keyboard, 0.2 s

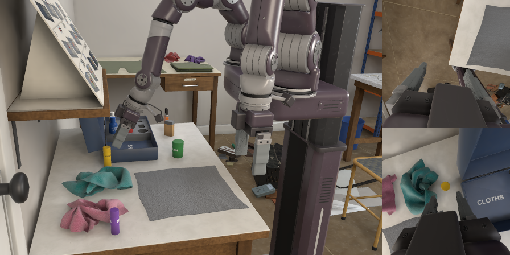R -226 466 1124, -44 90 -6, -13 0 99, 48. L 143 352 762, 0 100 0, -24 0 97, 94. Base. Camera 574, 1 35 94, 100 -3 0

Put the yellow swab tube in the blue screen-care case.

R> a12 f12 s2 x3
